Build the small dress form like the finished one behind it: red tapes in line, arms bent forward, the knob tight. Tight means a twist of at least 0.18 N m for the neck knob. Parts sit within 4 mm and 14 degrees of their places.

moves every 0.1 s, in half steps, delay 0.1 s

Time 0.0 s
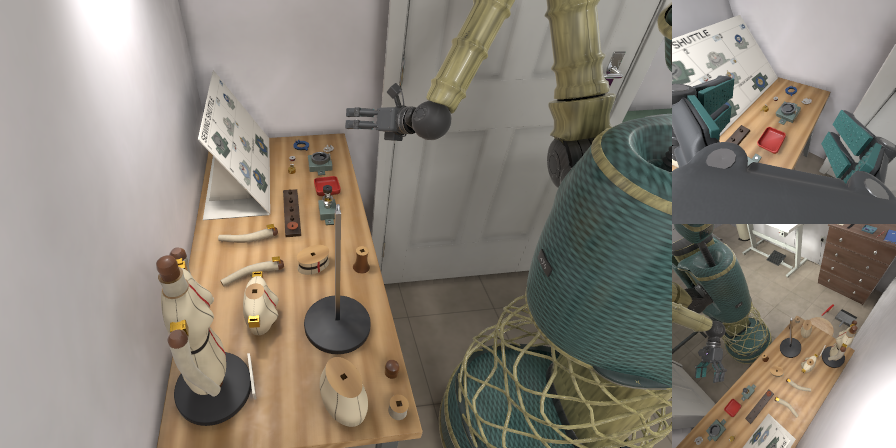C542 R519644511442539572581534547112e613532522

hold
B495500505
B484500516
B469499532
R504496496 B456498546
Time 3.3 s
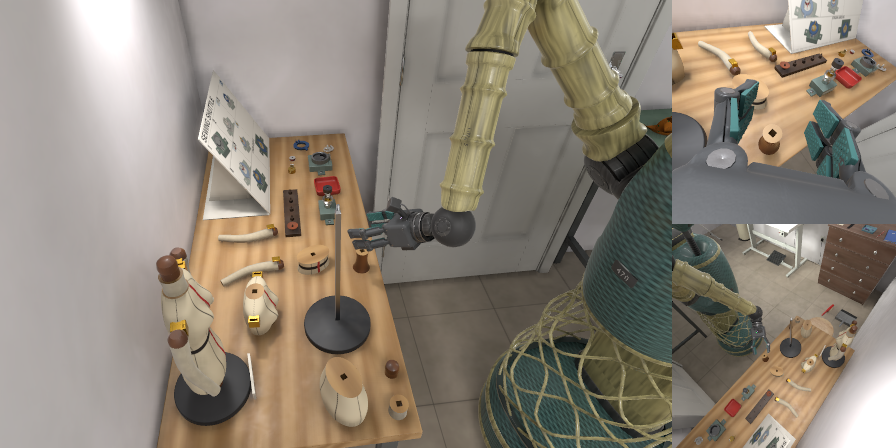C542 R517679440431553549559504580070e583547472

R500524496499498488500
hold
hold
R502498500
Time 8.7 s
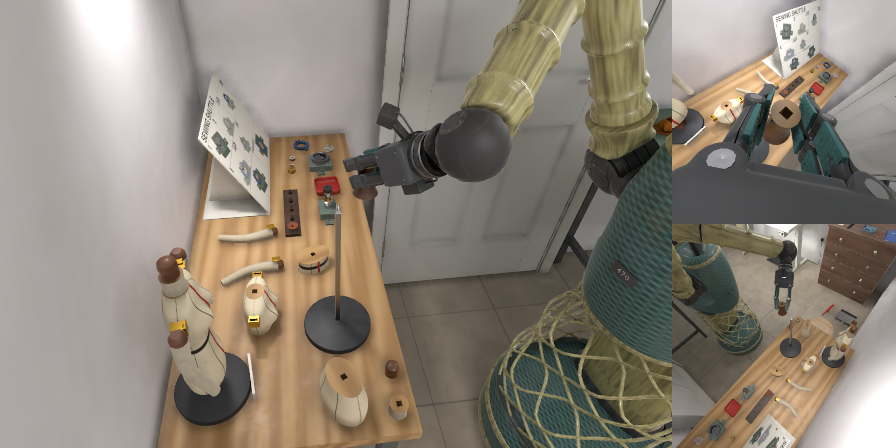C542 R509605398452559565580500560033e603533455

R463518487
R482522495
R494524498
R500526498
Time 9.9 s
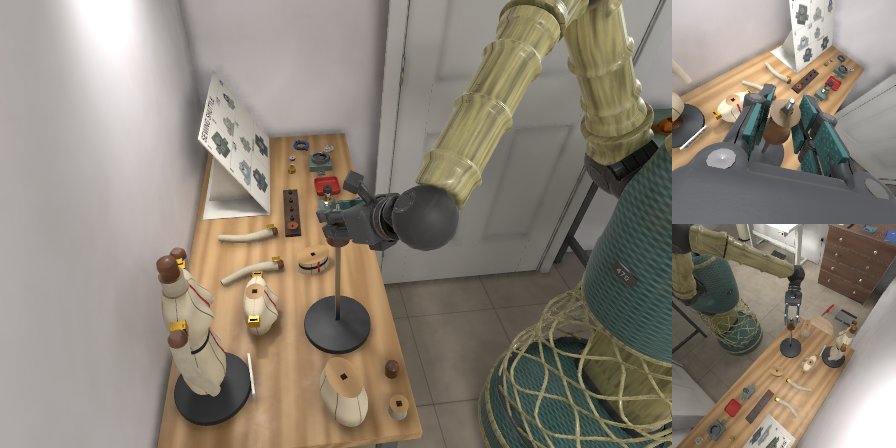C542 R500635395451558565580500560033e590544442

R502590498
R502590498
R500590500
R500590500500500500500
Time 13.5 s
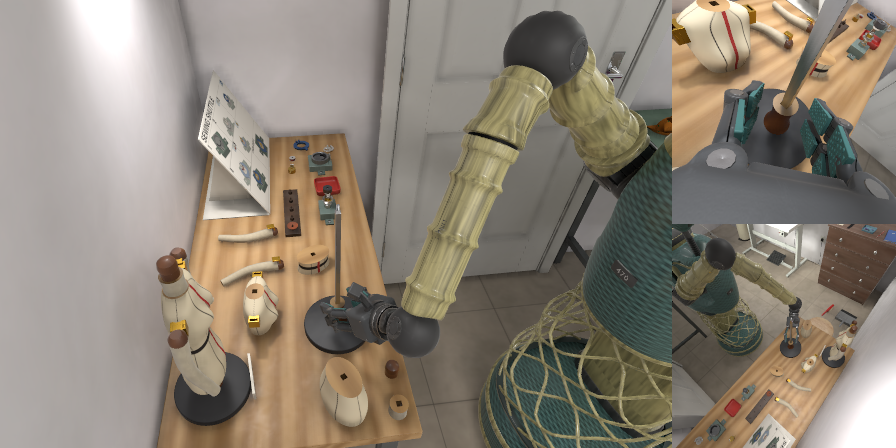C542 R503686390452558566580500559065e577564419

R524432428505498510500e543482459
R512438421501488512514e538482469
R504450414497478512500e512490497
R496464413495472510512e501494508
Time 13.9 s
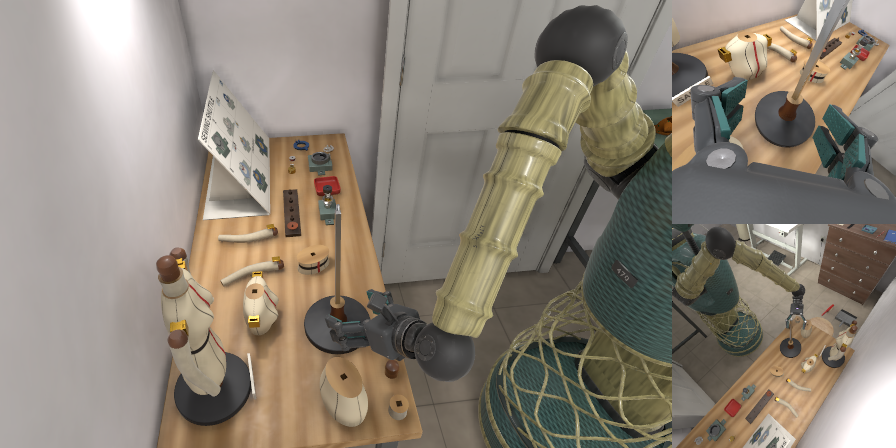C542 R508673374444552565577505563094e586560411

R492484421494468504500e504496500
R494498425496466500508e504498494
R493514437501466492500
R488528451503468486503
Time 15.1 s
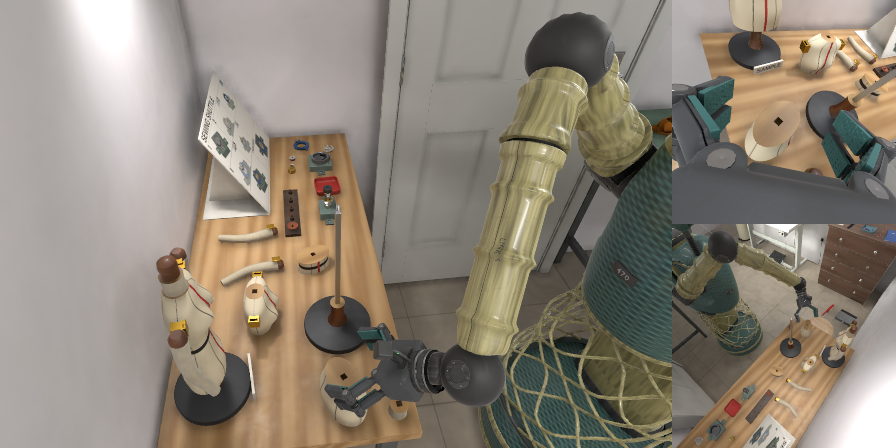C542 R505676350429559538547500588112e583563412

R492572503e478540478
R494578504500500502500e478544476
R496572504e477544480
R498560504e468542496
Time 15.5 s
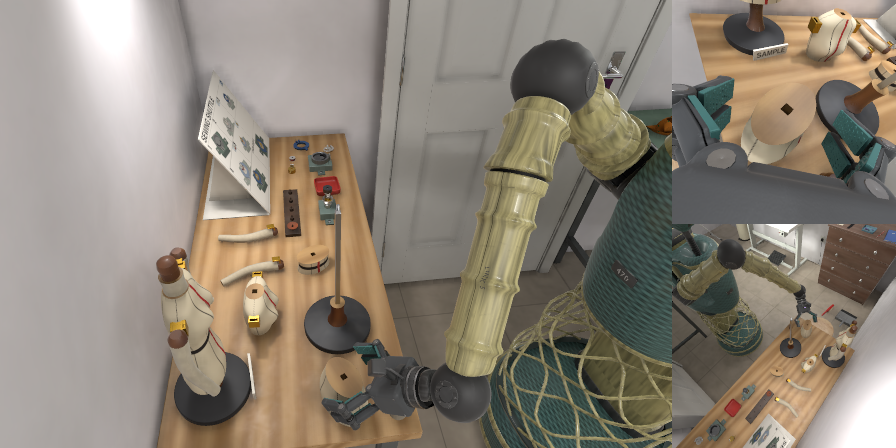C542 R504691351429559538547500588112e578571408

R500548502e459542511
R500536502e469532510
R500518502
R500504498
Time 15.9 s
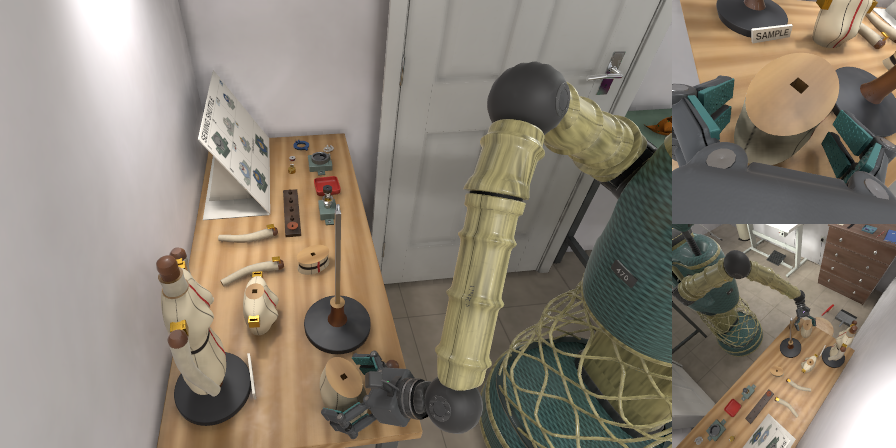C542 R503701352429559538548500588112e572579408

hold
R500500500500500500467
hold
hold
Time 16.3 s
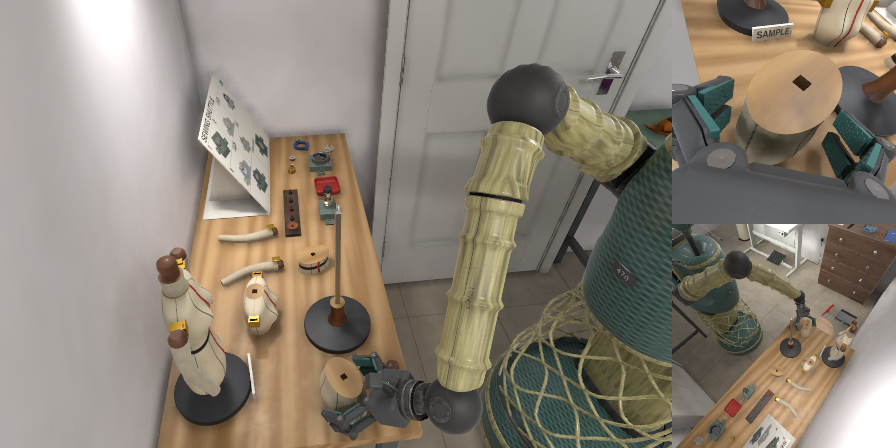C542 R503701351428558538547500588110e571580408

hold
hold
hold
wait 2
R500470502
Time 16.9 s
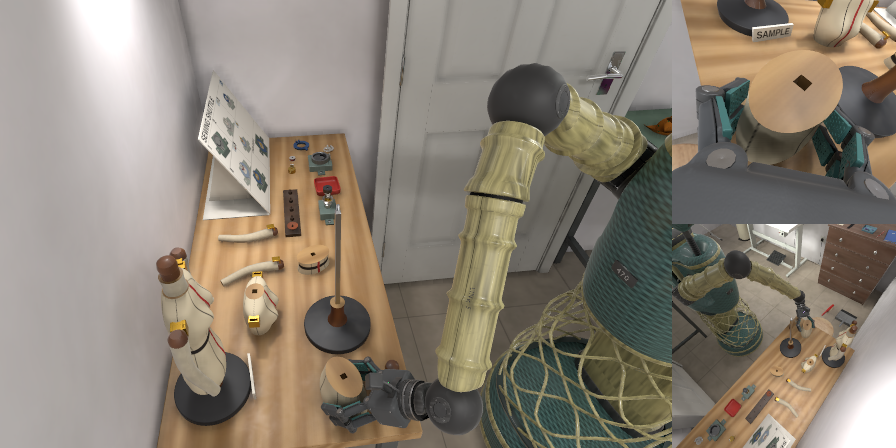C542 R503701351428558538547500588088e571579408

R500440504e514462525
R501412510e517448537
R501404516500502500500e523442542
R499398518e527440542
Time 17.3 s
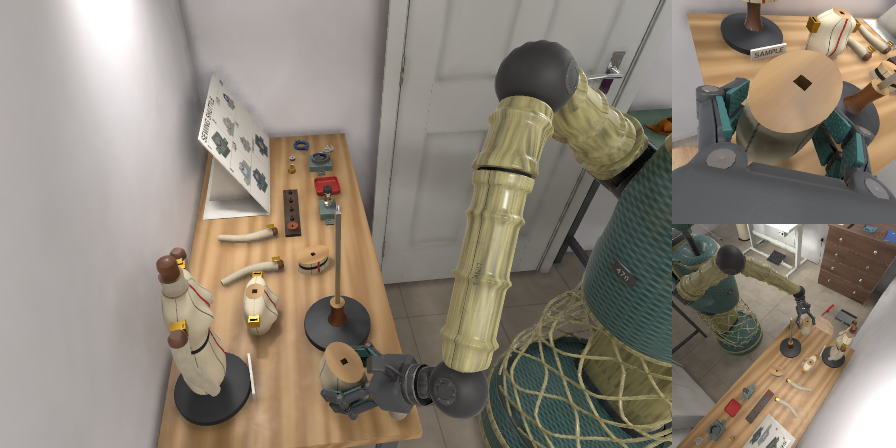C542 R503687353428558538547500588088e574573412

R501398518e527444542
R498398522500504500500e527448542
R498400522500504502500e529452542
R498400522502504502500e529454540
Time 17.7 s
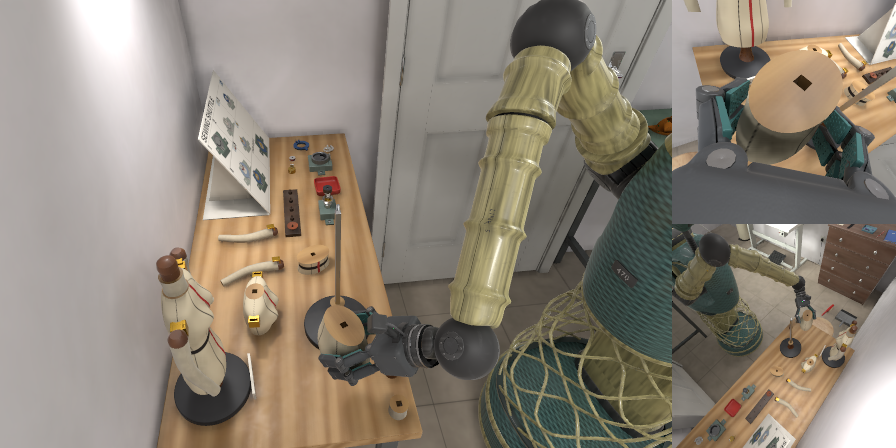C542 R503663358429558539549501587088e581557424

R498400522502504502500e529456538
R498398522500506502500e529458538
R498400524502506502500e529462536
R496400524502506502500e530466532
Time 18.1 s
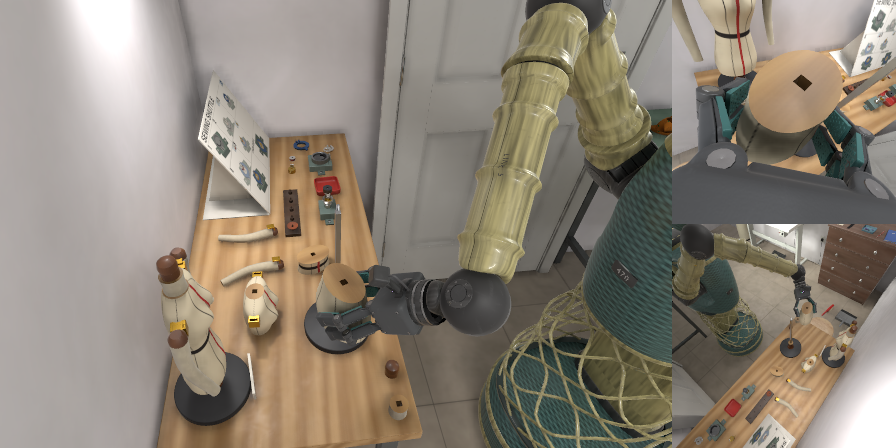C542 R502644362430557542552501586088e586550431

R496400526502510502500e530468528
R496402530502512502500e528472522
R493404536504514504500e529474520
R493406544504514504500e528476522
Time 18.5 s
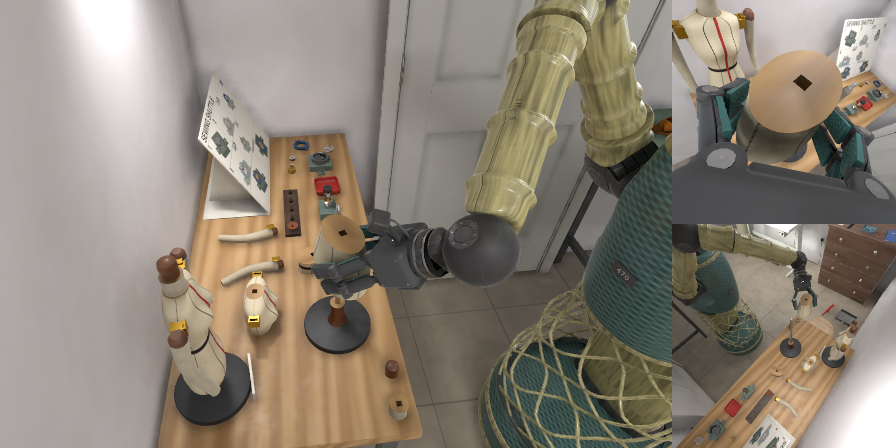C542 R501623368432556547557501582088e592543438

R496414552504514502500e526476528
R499424566502516502500e523476538
R500440578500518500500e519480544
R500462578496524498500e507488537
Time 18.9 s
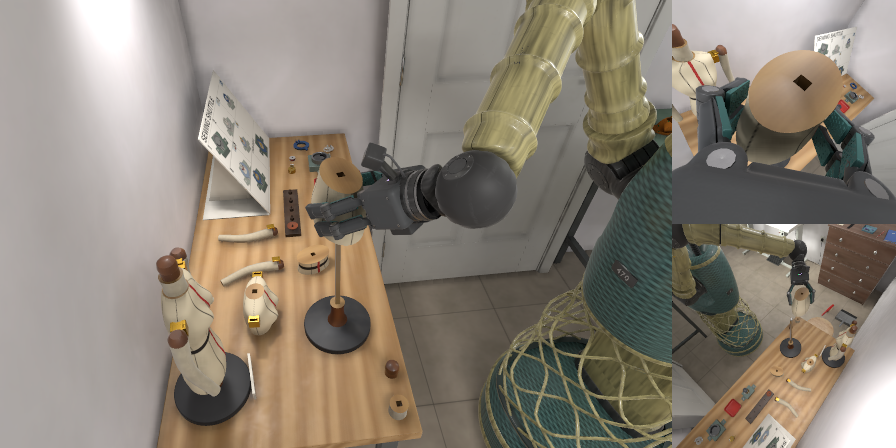C542 R501605380437554555566501575088e598538444

R499486568494528496500e496498524
R498508548496526496500e489506511
R500520528498518496500
R501516514498510498500
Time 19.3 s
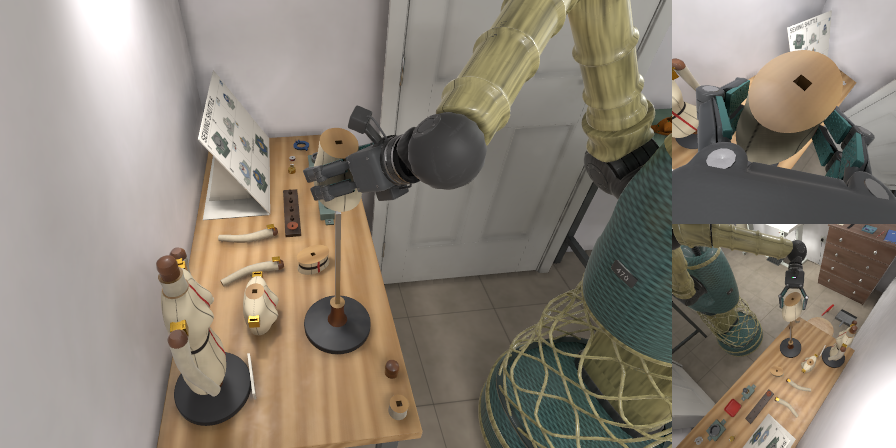C542 R500603393449558564578501562088e598537451

hold
R502500500500500500500
hold
R500504498
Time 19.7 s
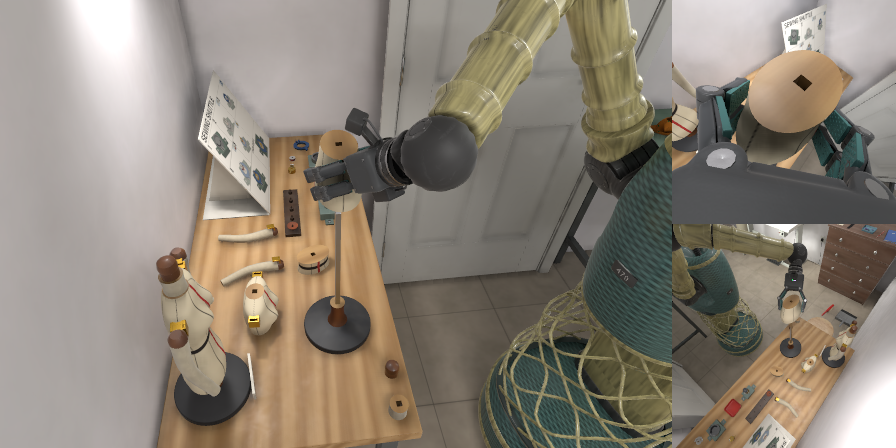C542 R500605394451559565580501560088e597538451

R500520496
R502536496
R500536496502498498500
R500528498
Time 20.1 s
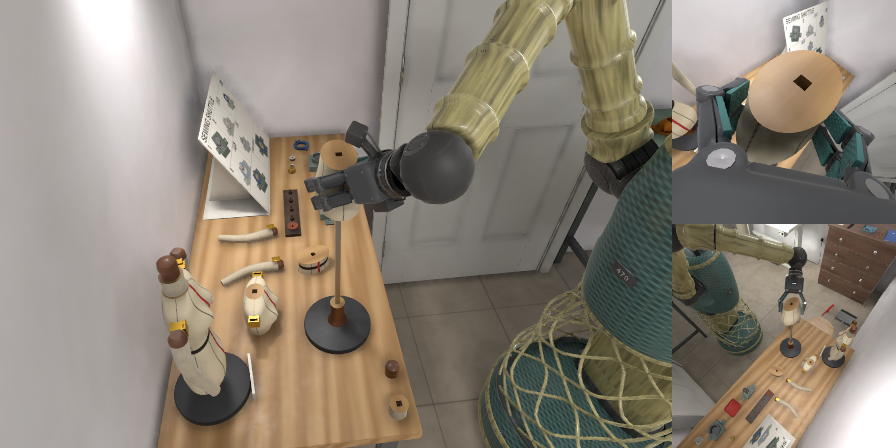C542 R500611394451558565580500560088e595539449

R502524500500500500500
R502528500
R500540498
R500554498
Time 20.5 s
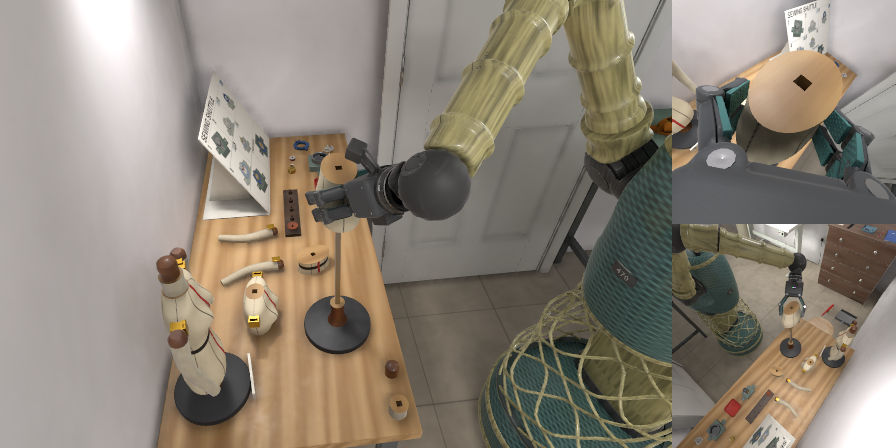C542 R500616394451558565580500560088e594540448

R500572500
R500582500
R500586498
R502586498
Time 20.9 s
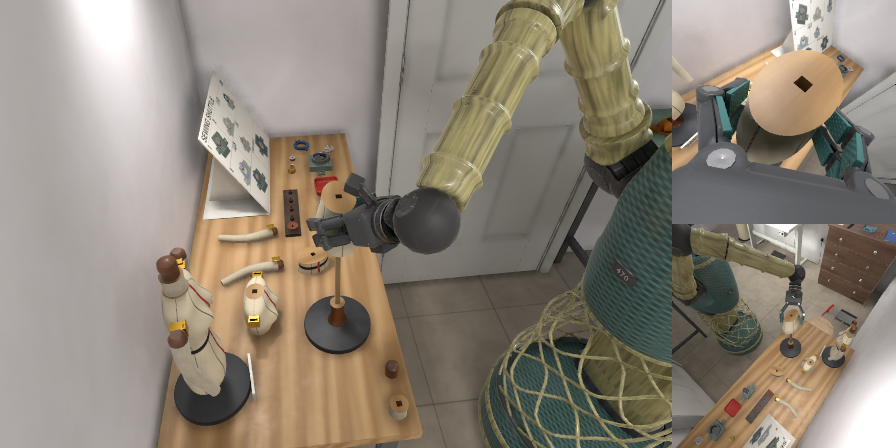C542 R500632394451558565580500560088e591543445

R502586498
R502586498
R500588498
R500586498
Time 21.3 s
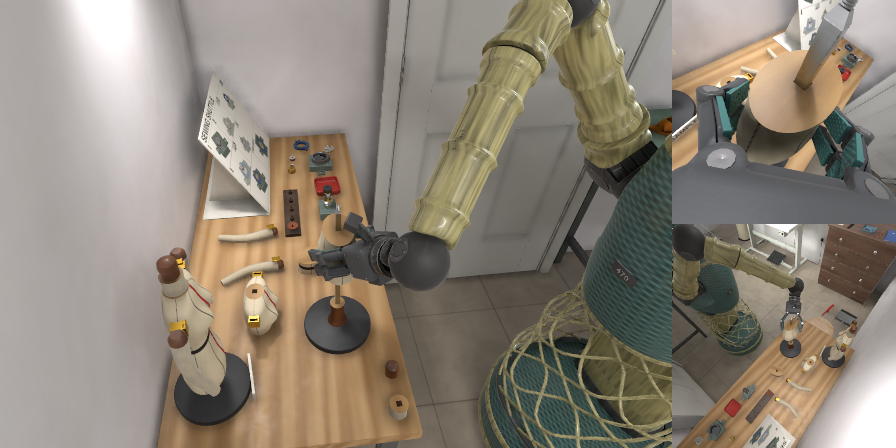C542 R500651394451558565580500560088e586548439

R502584498
R502584498
R500580498
R500572498
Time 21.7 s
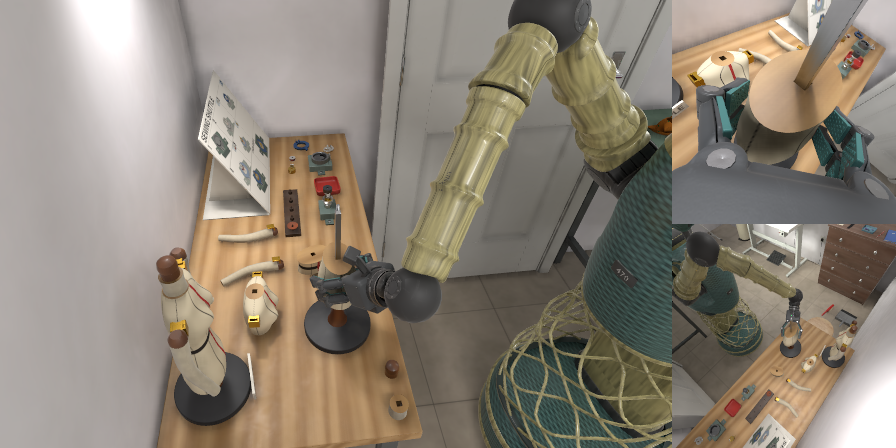C542 R500670394451558565580500560087e580555432

R502552498
R502532498
R502514498
hold
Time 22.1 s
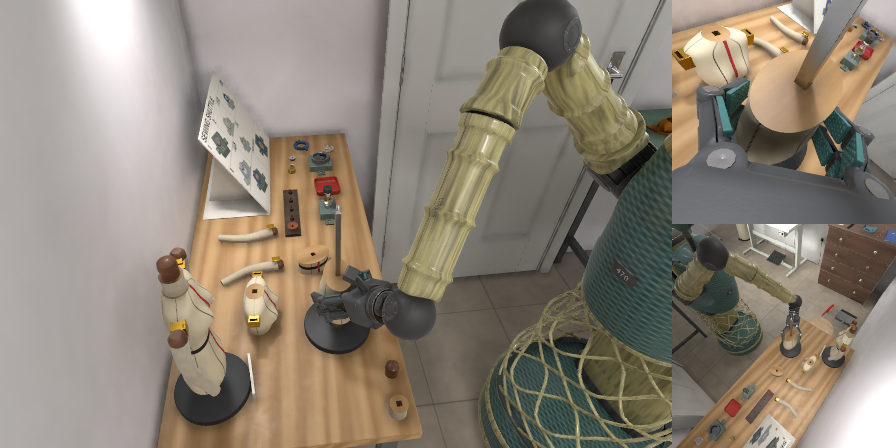C542 R500680394451558565580500560087e577561427

hold
R500500500500500500500
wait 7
R500500500500500500525
R500502498
hold
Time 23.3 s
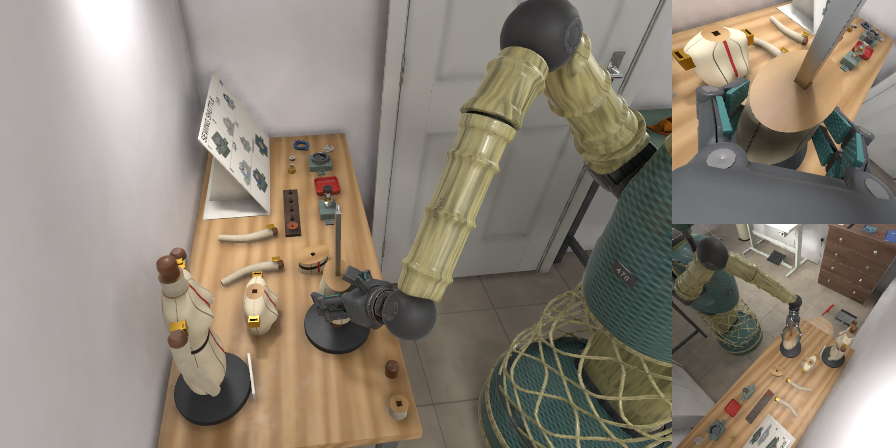C542 R500680394451558565580500560093e577561426

hold
hold
hold
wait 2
R513476483498498500500
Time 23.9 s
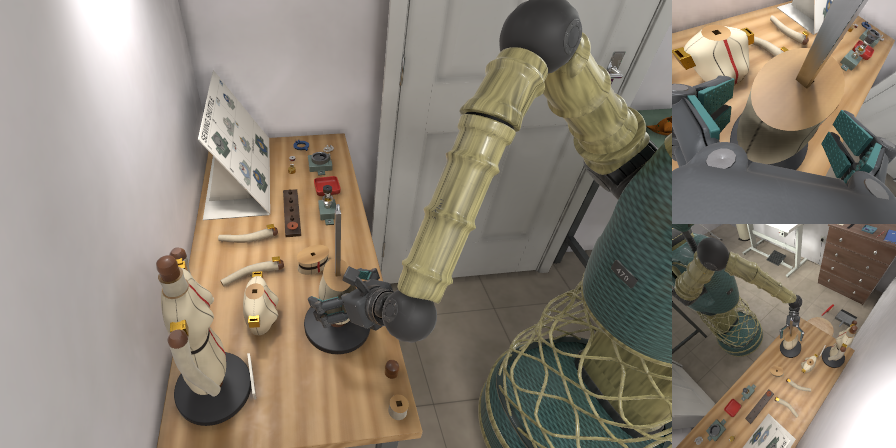C542 R500680394451558565580500560112e577561426

R523450468
R518422471494498502500e533458521
R505406484488496503500e535450547
R494398504486494503500e535446565
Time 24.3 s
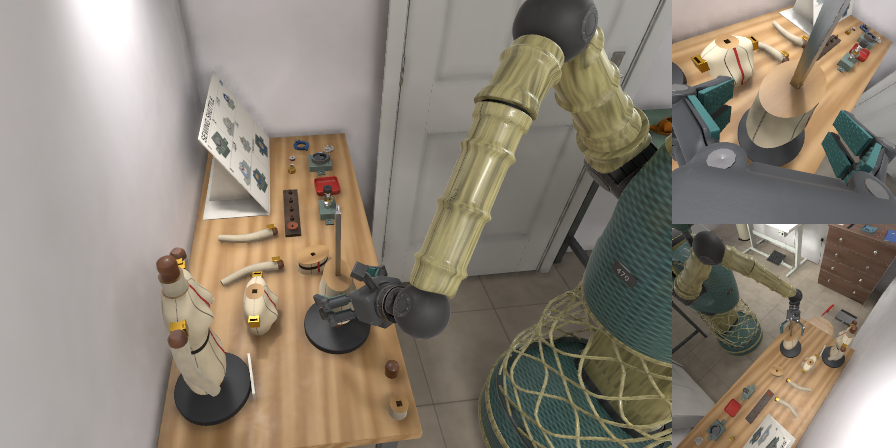C542 R504670389450559563579502561112e582556427

R489394511486494503500e535448573
R487394515484494503500e534452577
R484398521484494503500e534458581
R483404533484494503500e532464587
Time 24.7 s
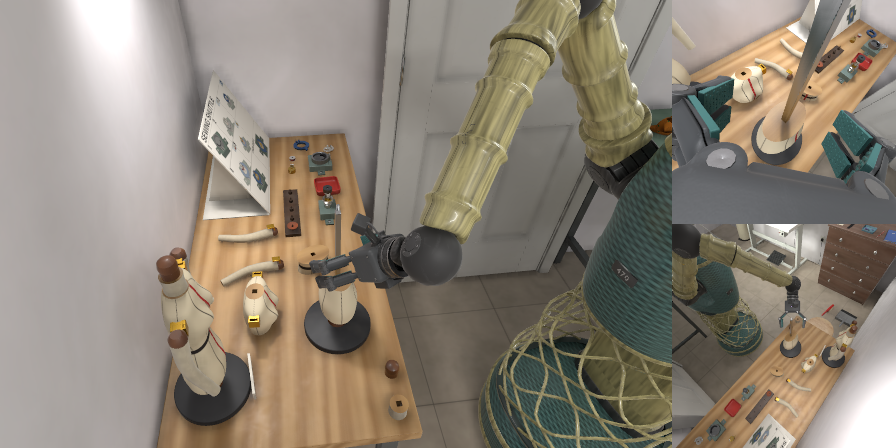C542 R501648390446565554576510564112e589544443

R481408545484494503500e529468594
R479422561486492501500e524476602
R476438576488492501500e520484608
R475462590492492501500e516492606
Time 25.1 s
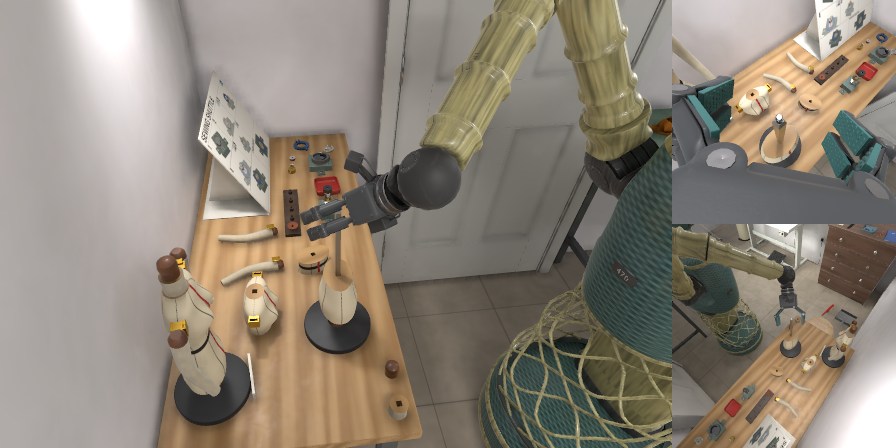C542 R497629400443570543573519566112e595538463

R475486596496492502500e513500595
R477514597502492502500e508506577
R479540587508490501500e500510556
R483566569512490501500e487514533
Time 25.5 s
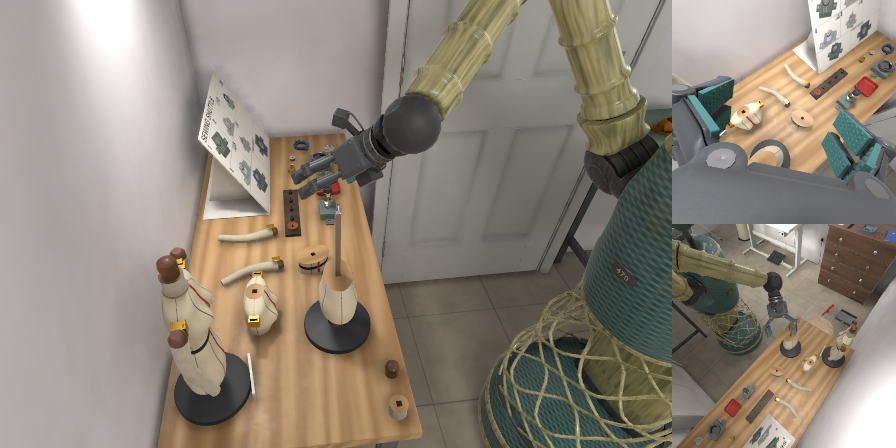C542 R491626422439570537567522571112e598538486

R488586551514490501500e475518512
R491598535514490501500e468520496
R494600528512490499500e463522487
R496602522512490499500e459526483
